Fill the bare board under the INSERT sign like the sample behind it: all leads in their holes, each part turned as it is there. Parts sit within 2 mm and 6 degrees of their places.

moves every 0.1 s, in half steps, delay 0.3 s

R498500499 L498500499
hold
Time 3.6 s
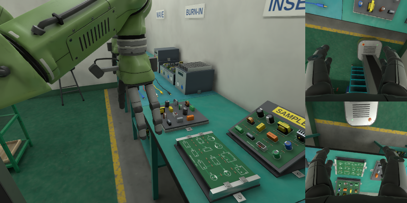C526 R490550338500600500456500590126t518426647i518574647m482574647r482426647e447509278 L468550422500600500544500410126t518574647i518426647m482426647r482574647e411510376

Re500498500 Le503514502
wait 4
B501502499
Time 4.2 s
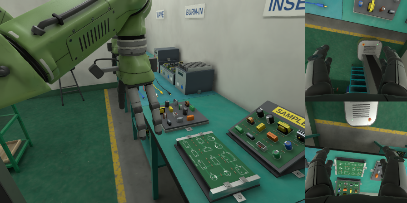C526 R490550338500600500456500590126t518426647i518574647m482574647r482426647e447509278 L468550422500600500544500410126t518574647i518426647m482426647r482574647e411512376

B503508498
B506517495
B510527492
B514537489
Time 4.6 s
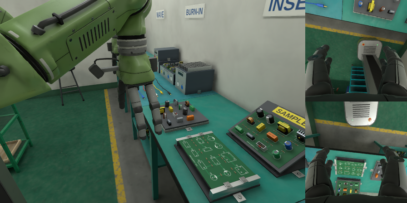C526 R490550338500600500456500590126t518426647i518574647m482574647r482426647e447509278 L468550422500600500544500410126t518574647i518426647m482426647r482574647e411512376

B517545488
B519551486
B521555484
B522557483
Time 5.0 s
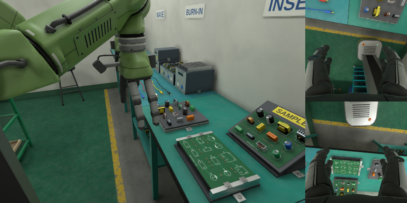C526 R489550349500600500459500591126t518426647i518574647m482574647r482426647e445509289 L469550434500600500542500409126t518574647i518426647m482426647r482574647e411512388

B523559483
B523559483
B522557484
B520553485
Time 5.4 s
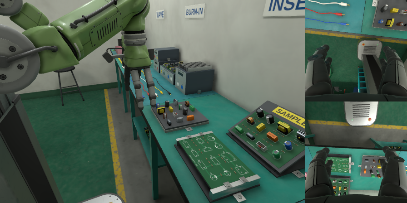C526 R489550376500600500464500593126t518426647i518574647m482574647r482426647e441509319 L473550461500600500537500407126t518574647i518426647m482426647r482574647e413512420

B518548486
B516542487
B513535490
B510526493
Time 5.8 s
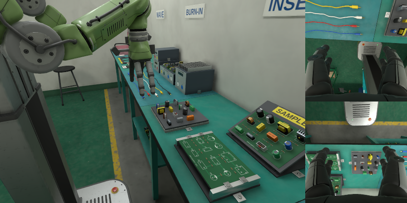C526 R489550398500600500468500595126t518426647i518574647m482574647r482426647e439509343 L478551483500600500532500405126t518574647i518426647m482426647r482574647e415511444

B506516496
hold
hold
hold
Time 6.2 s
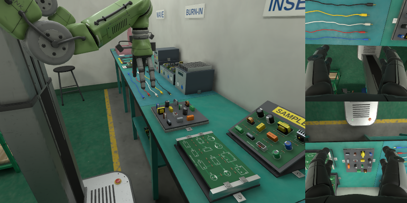C526 R490550408500600500470500595126t518426647i518574647m482574647r482426647e438509353 L481551494500600500530500405126t518574647i518426647m482426647r482574647e417511456

hold
hold
hold
R505502499 L500502507
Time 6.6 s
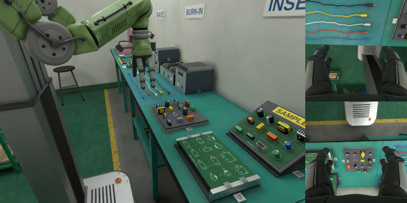C526 R490550407500600500470500596126t518426647i518574647m482574647r482426647e438509355 L481550493500600500530500405126t518574647i518426647m482426647r482574647e417511457

R515506486499500502500 L500500507500498500500
R538514464500500504500 L505498510500496500500
R561520446499500506500 L509496517500496500500
R575526433498500508500 L512498523500494500500
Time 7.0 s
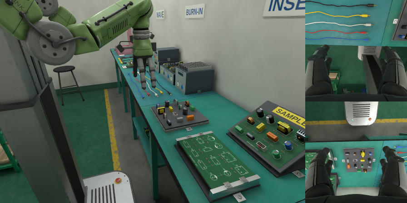C526 R492551407499600500470500596126t518426647i518574647m482574647r482426647e438509356 L481551495500600500530500405126t518574647i518426647m482426647r482574647e418512457

R583530428496500507500 L511500528500494500500
R588532427496500507500 L510500530500494500500
R588532427496500507500 L509498531501492498500
R587532426496500507500 L509498531501492498500
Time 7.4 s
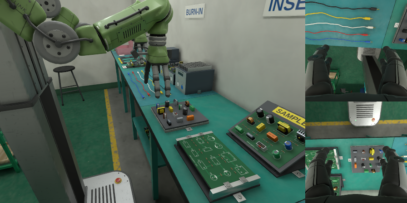C526 R507557393493600498470499595126t518426647i518574647m482574647r482426647e443509361 L483550500500600499534499406126t518574647i518426647m482426647r482574647e422511460

R586530423496500507500 L507498530502494501500
R586530423496500507500 L506498529502494501500
R588530424497500505500 L507498530501494498500
R588530424497500505500 L506500532501492498500
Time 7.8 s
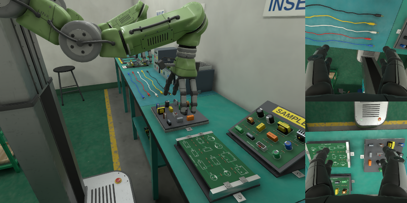C526 R526564378486599496470499596126t518426647i518574647m482574647r482426647e460509365 L485550507500600500539500408126t518574647i518426647m482426647r482574647e426511464

R586530428496500507500 L505500531500492500500
R580528434496500507500 L503498530500494500500
R571524440495500504500 L502498527500496500500
R546514458497500501500 L501498517
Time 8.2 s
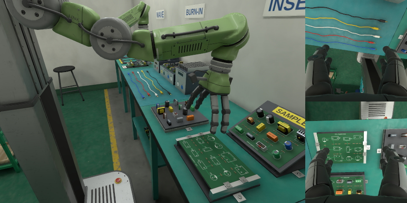C526 R545571362479598495471499596126t518426647i518574647m482574647r482426647e481507363 L487550514500600500544500410126t518574647i518426647m482426647r482574647e430511468

R522506478 L499498509502498501500
R507500492
hold
hold
